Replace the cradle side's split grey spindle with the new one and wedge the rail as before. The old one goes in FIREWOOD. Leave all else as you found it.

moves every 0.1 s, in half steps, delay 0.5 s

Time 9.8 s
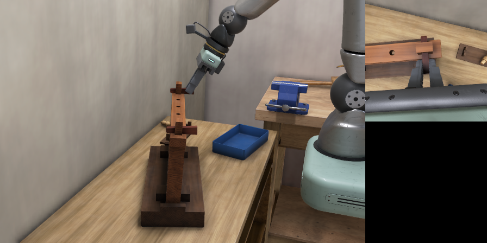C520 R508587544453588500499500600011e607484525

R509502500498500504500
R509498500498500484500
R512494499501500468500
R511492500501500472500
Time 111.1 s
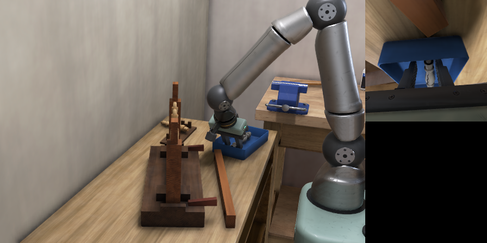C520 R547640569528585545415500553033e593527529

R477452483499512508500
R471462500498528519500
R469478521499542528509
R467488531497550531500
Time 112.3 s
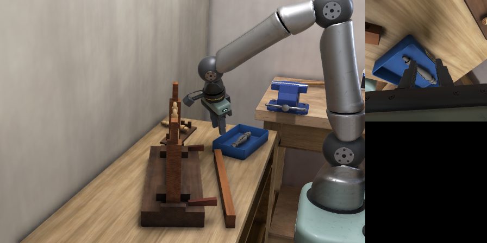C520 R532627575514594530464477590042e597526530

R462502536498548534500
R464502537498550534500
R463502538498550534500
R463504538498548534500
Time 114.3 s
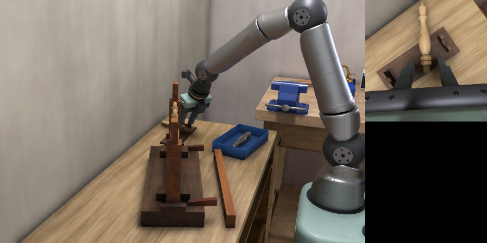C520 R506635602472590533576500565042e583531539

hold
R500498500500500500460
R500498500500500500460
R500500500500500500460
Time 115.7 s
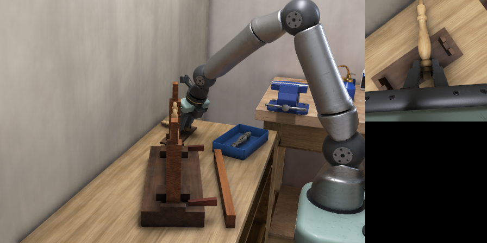C520 R505636603472590534577500564021e583532539

R557508460505562502500
R545528458505562502500
R533542464504558500500
R519546478504542500500
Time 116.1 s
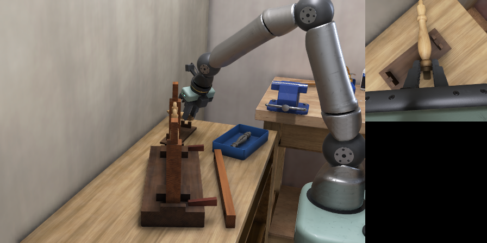C520 R512627600478589539587499550021e590528532

R509542491502526501500
R503538497500514500500
R501532498
R501518498
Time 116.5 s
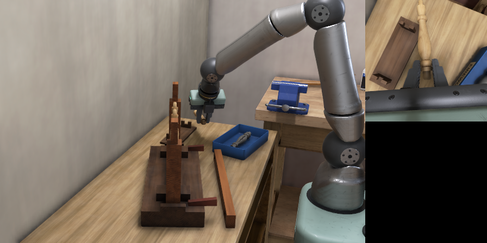C520 R523630592497587549600500506021e589528527

R500504500500498500519
hold
R498500499
hold
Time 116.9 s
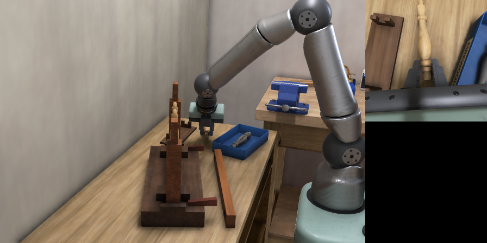C520 R525639590507587549599499488021e581531526

hold
hold
R500480500
R501462503497502501500
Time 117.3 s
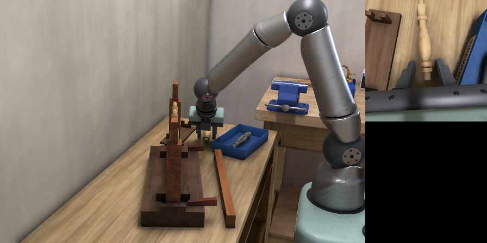C520 R525640590506587549599499489040e581531526

R502462514479502504500
R504470530461500505500
R506478540449500506500
R504484541443500505500
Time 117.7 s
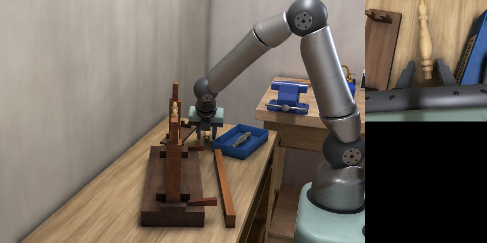C520 R525639590506587549599499489040e582530526

R504492545440498506500
R504498545440498508500
R505504544440500508500
R503510543441500509500
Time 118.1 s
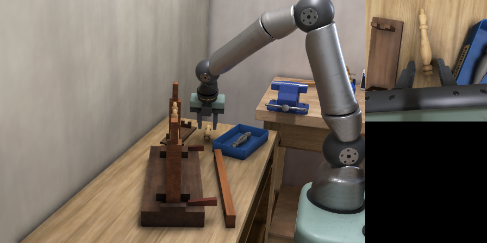C520 R526632595504596526599499488040e586529533

R503516543442500507500
R505520539443500505500
R505520533449500506500
R504516526461500505500
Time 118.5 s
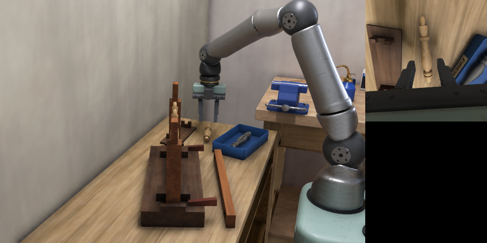C520 R527631605499598482599499489040e579536551

R502508514477500503500
hold
R501500498
hold
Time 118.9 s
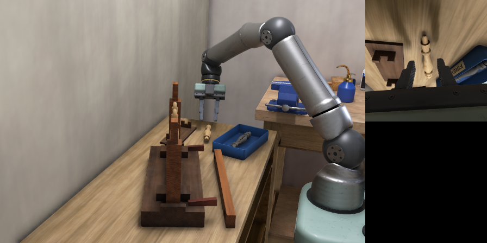C520 R528634614494582443599500489040e572552574

hold
hold
R500512491
R499524482
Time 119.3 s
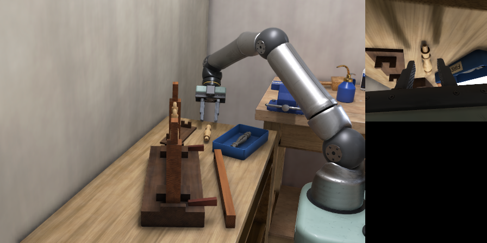C520 R528636615493576435599500489040e572557580

R498528479
R497522483
R499512488
R500504496
hold
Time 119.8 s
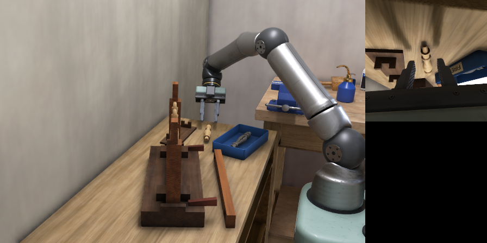C520 R528637614493576435599500489040e571557579

R500500500500500500460
hold
hold
hold
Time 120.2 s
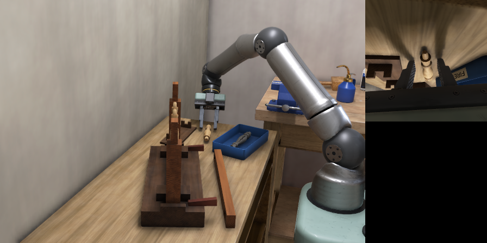C520 R528641611493576435599500489040e571557578

hold
hold
R500480500
R500460500
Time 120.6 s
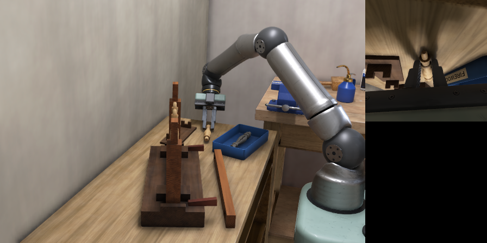C520 R528641611493576435599500489019e571557578

R498450490504498502500
R495448476509494504500
R491444450518488508500
R489446432527484514500
R486446422530482516500
R486446422530482516500
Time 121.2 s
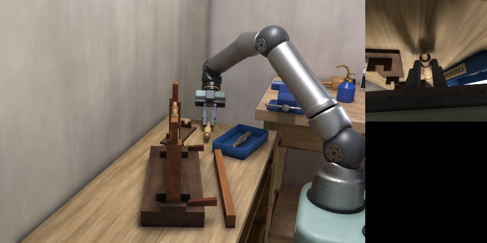C520 R528636611493576436599500489019e573553575

R485448419528482515500
R485448419528482515500
R485448419530482516500
R485448419530482516500
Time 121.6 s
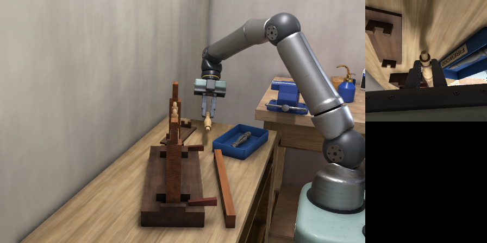C520 R526624599492585448600509499019e580539558

R484448418530482516500
R482448418528482515500
R482450418528482515500
R482452418530482516500
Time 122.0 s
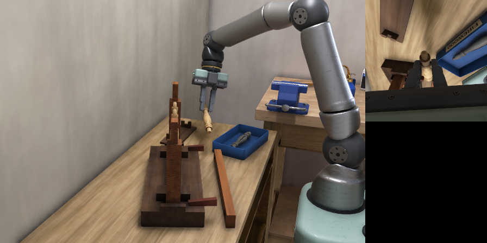C520 R522613581487594467597519516019e594528539

R483452414529480517500
R483452414528480517500
R481454413528482515500
R481456413530482516500
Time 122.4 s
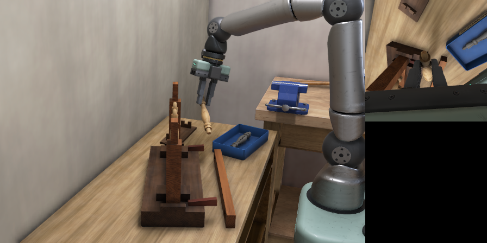C520 R519601563479597487591524535019e609524526

R480460411530482516500
R480464410530482516500
R479468408530482516500
R480474406529482517500
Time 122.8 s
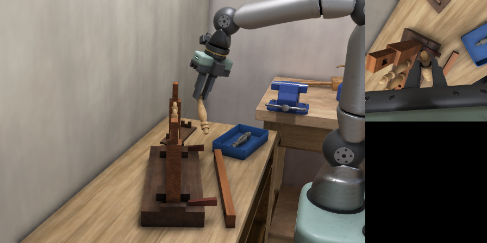C520 R515591544468595505581525553019e622524519

R479488403529482517500
R480504406530480516500
R482532418532480516500
R483552435532482516500
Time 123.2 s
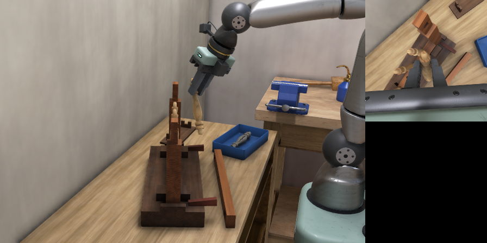C520 R511582524455587522570519569019e627524516

R480554461525486513500
R476542485514490508500
R474524504507494505500
R473512512
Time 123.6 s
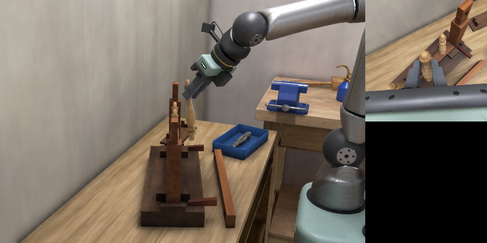C520 R506581504441574533558509581019e624524515

R483506510
hold
hold
hold
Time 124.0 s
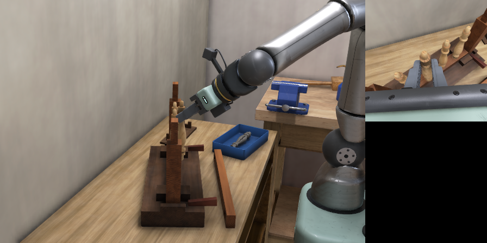C520 R502592497432562538549501587019e615524516

R500508500
R501516498
R501518498
R501516498
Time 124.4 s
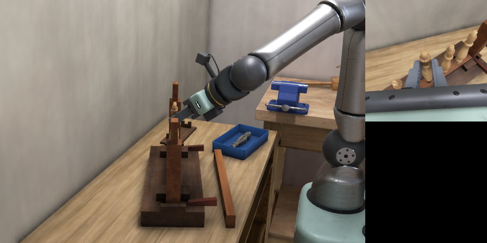C520 R499593498431562538549501587019e613524516

R500514500
R500512500
hold
hold
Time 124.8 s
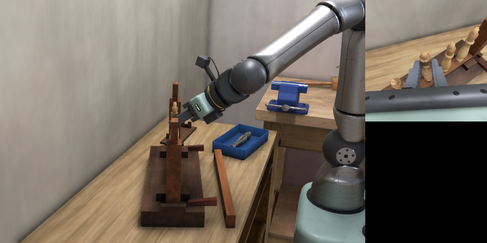C520 R499595498431562538549500587019e612524517

hold
R500512500
R500524500
R500530500
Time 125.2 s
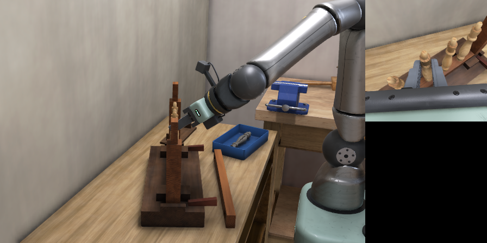C520 R499598498431562538549501587019e610524517

R500528500499500497500
R500520500
hold
hold
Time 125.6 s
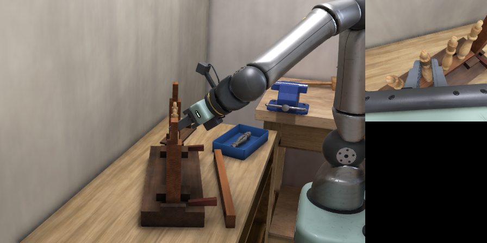C520 R499599498431561538549501587019e609524517

hold
R499506502499500497500
R499502502500500500500
R499500502
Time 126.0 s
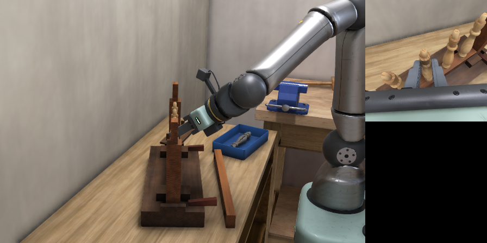C520 R499602498431561538549501587019e607524518

R499500502500500500520
hold
hold
hold
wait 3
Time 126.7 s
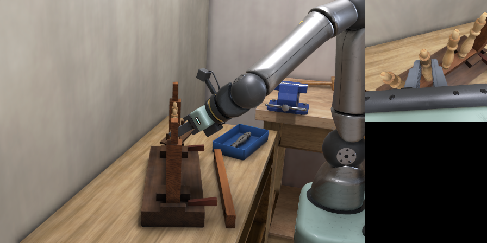C520 R499602498431561538549501587019e608524518

hold
hold
hold
R515488491
R530476482501500498500
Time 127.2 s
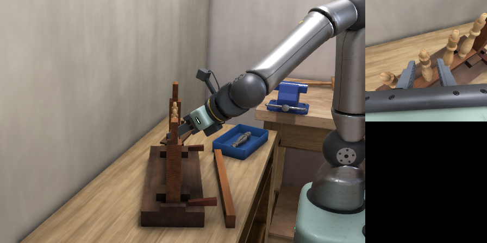C520 R499602498431561538549501587039e608524518

R539476480504492491500
R538488484511482481500
R533508490517474471500
R525528498523466462500
R523536503525462459500
R524536504525460459500
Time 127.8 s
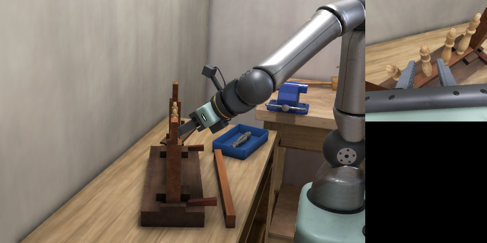C520 R504598495432563537547498588039e615524516

R524536504526460457500
R524534504526460457500
R523534503525460459500
R524532504525460459500
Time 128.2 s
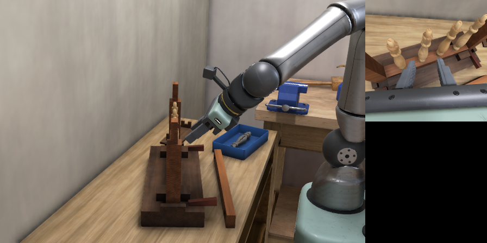C520 R510602494441574533521474594039e618524516

R524532506526462457500
R524532506526462457500
R524532506525460459500
R525532509525460459500
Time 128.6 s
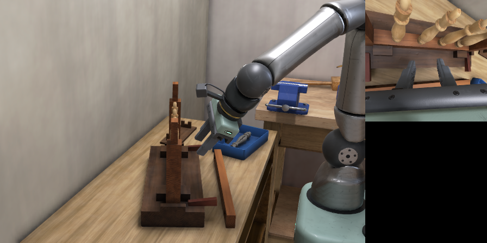C520 R516610495456584532481456588039e613524517

R525530509525462459500
R524530506525462459500e441512509
R523528508525462459500
R522528510525462459500
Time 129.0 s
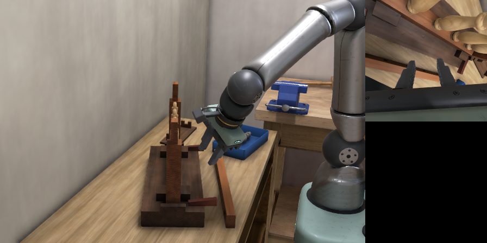C520 R521617496474588539443453567039e604525518

R523528508526460457500
R520528509525462459500
R518526508523466462500
R516520507520470469500
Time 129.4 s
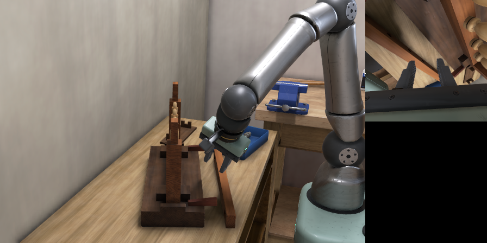C520 R526624498489586550414467538039e592527519

R507512503510482483500
hold
R500500500501500498500
hold
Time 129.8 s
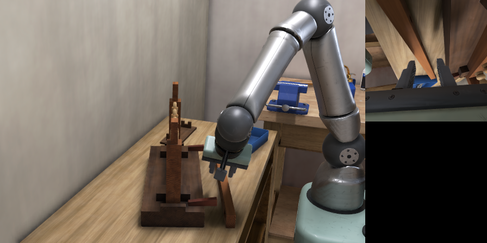C520 R531630500498577564401492507039e579531519

hold
R500512511
R500524520
R500526524
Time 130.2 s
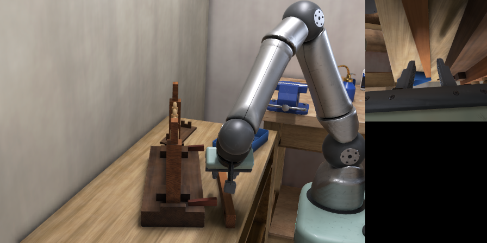C520 R532631501499574567400500498039e576533518

R501524522
R500522520
R499518517
R500510509
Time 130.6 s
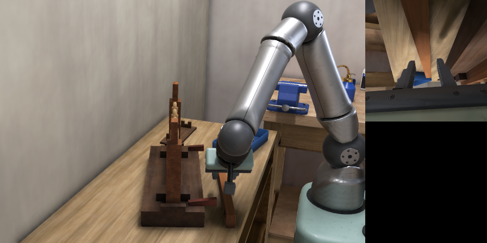C520 R532634503499574567400500498039e575533519

R501504503
hold
R500500500500500500461
hold
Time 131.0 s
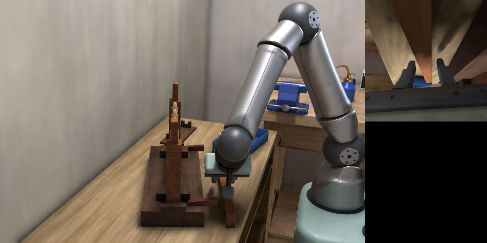C520 R532638507499574567400500498039e574534520

hold
hold
hold
hold
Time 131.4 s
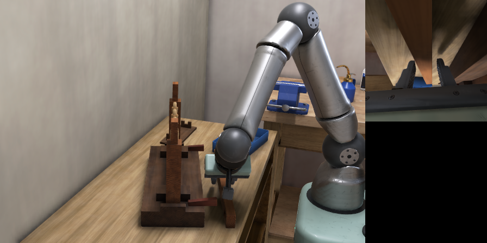C520 R532639507499574567400500498031e574534520

R500482500
R500462500500500504500
R504442500499500522500
R505430498500500539500
R498412499501500557500
R485402500500500565500
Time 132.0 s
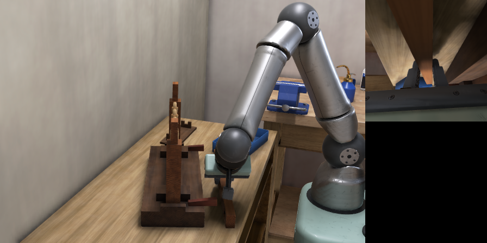C520 R532638507499574567400500498021e575533520

R474396499500500570500
R465396500501500572500
R461396498501500572500
R457396498499500572500
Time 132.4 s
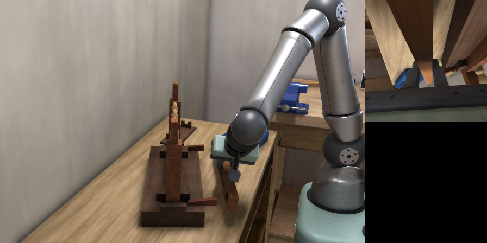C520 R532623507479571567404473499021e597526518

R448398499499500572500
R444404499501500572500
R435422498500500570500
R434440497499498561500
